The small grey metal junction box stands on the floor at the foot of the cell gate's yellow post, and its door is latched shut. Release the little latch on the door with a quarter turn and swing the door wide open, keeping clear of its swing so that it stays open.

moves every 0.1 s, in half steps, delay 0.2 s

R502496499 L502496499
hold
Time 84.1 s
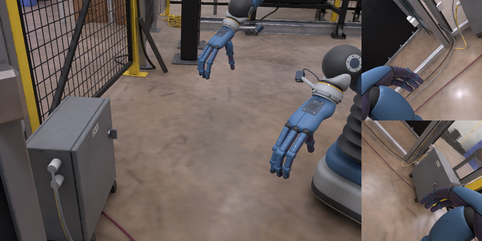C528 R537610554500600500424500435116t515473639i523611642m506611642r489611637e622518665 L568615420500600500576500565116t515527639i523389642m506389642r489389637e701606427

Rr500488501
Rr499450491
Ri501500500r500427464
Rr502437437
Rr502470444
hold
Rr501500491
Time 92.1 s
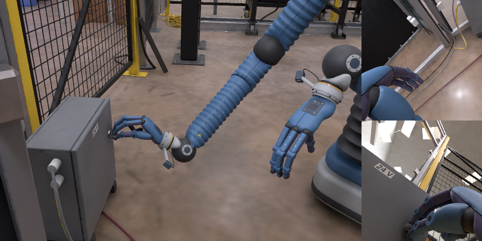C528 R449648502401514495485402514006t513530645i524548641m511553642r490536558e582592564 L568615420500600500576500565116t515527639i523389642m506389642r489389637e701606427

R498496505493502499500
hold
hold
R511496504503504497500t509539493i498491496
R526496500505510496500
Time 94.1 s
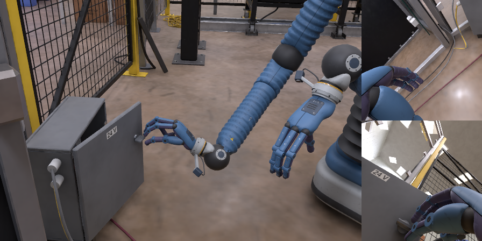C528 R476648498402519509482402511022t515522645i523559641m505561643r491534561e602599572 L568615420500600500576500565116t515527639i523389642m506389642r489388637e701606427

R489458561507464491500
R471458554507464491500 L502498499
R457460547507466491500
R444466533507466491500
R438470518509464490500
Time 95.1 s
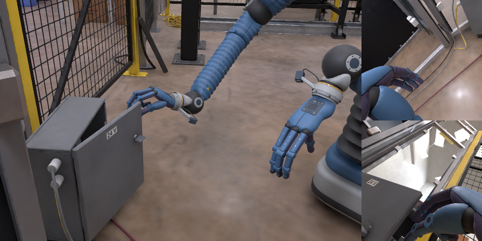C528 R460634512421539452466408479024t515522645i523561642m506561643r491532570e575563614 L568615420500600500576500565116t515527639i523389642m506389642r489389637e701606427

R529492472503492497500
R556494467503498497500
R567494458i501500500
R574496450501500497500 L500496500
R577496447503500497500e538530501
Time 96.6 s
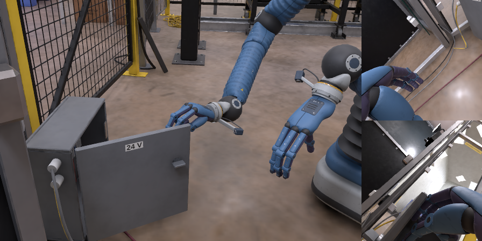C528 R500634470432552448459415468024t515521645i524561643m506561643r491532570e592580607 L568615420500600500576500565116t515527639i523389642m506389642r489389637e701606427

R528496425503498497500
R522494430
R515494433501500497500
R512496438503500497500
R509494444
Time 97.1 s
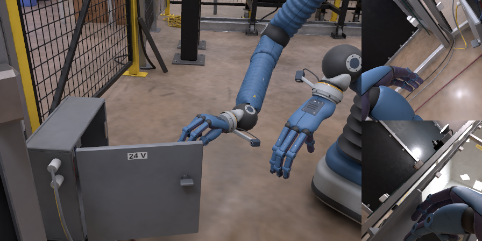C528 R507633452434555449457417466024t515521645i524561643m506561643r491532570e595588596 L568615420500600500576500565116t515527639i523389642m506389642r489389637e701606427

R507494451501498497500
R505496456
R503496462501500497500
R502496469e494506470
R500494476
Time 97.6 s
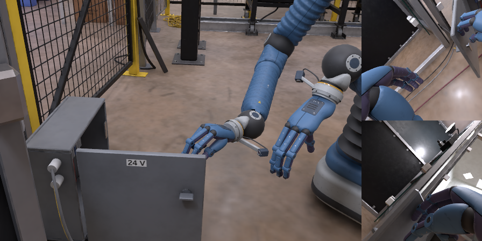C528 R509633437436557449455418464024t515521645i524561642m506561643r491532570e597594584 L568615420500600500576500565116t515527639i523389642m506389642r489388637e701606427

R500494485
hold
hold
hold
hold
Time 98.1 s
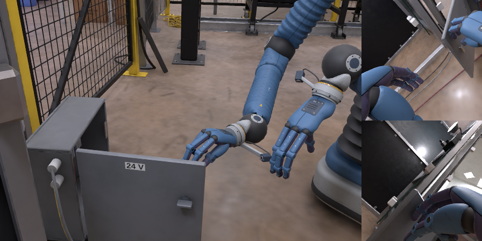C528 R510634432436558450454419464024t515521645i524561642m506561643r491532570e596595579 L568615420500600500576500565116t515527639i523389642m506389642r489389637e701606427

R513494516t500497500i500504500m501503500
R529492533t500493500i500507500m501507500
R554486544t500490500i500510500m500510500
R572476545t500489499i500511499m500511499
R581472541t500490499i500509500m500509500e536490558
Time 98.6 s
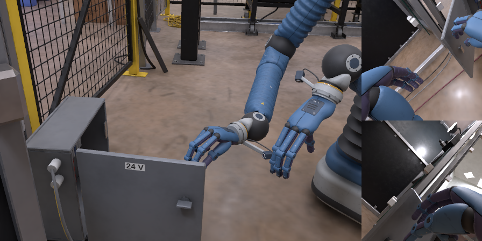C528 R512633435436558450454419464030t515519645i524564642m506564643r491532570e598594583 L568615420500600500576500565116t515527639i523389642m506389642r489389637e701606427

R580470535m500506500
R569474525
R550480515
R527488508
hold
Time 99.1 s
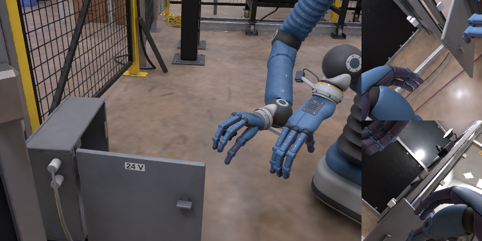C528 R532627445436558450454419464056t515506644i524576642m506577643r491532570e607592597 L568615420500600500576500565116t515527639i523389642m506389642r489389637e701606427

hold
hold
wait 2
R501496497
hold
hold
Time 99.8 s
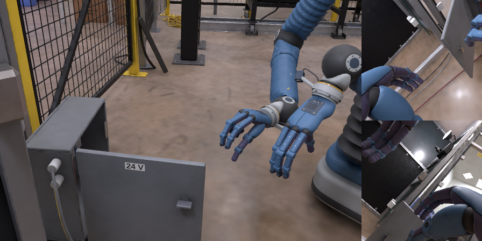C528 R535626446436558450454419464056t515506644i524576642m506577643r491532570e609592599 L568615420500600500576500565116t515527639i523389642m506389642r489389637e701606427

hold
hold
hold
hold
hold
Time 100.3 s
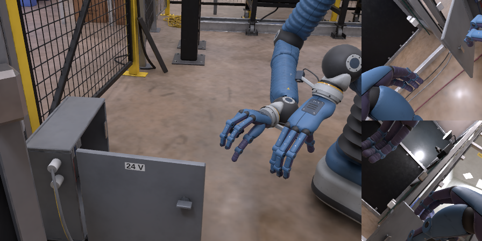C528 R535626446436558450454419464056t515506644i524576642m506577643r491532570e609592599 L568615420500600500576500565116t515527639i523389642m506389642r489389637e701606427

hold
hold
hold
hold
hold
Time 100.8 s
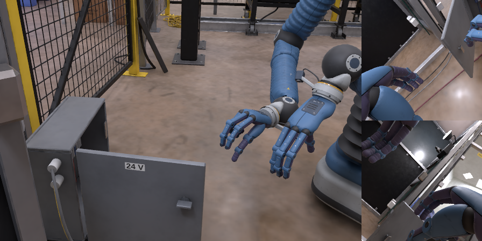C528 R535626446436558450454419464056t515506644i524576642m506577643r491532570e609592599 L568615420500600500576500565116t515527639i523389642m506389642r489389637e701606427

done
